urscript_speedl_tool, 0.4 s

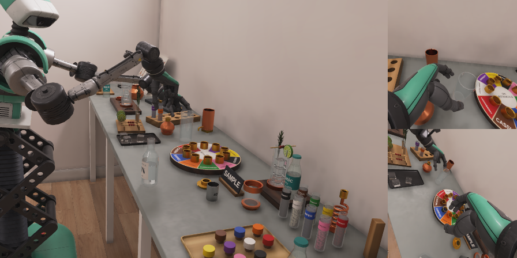R -91 319 1269, 0 100 0, 55 0 83, 40, tips 15 19 124, 23 74 125, 6 74 125, -10 40 66, -21 39 60. L -26 442 1617, 41 70 -58, -81 -1 -59, 77, tips 15 -1 125, 23 -93 125, 6 -93 126, -10 -40 66, -22 -40 59. Base. Camera 568, 2 30 95, 100 -7 0

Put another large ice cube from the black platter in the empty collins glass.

speedl(in_tool([0.000, 0.000, 0.000, 0.00, 0.00, 0.00]), a=5) # right
rq_move(148) # right
set_thumb([0.000, 0.000, 0.000]) # right
set_index([0.000, 0.000, 0.000]) # right
set_middle([0.000, 0.000, 0.000]) # right
set_ring([0.000, 0.000, 0.000]) # right
set_little([0.000, 0.000, 0.000]) # right
speedl(in_tool([-0.007, -0.005, 0.124, 0.01, 0.00, 0.01]), a=5) # left
rq_move(52) # left
set_thumb([0.000, 0.000, 0.000]) # left
set_index([0.000, 0.000, 0.000]) # left
set_middle([0.000, 0.000, 0.000]) # left
set_ring([0.000, 0.000, 0.000]) # left
set_little([0.000, 0.000, 0.000]) # left
set_base([0.000, 0.000, 0.000])
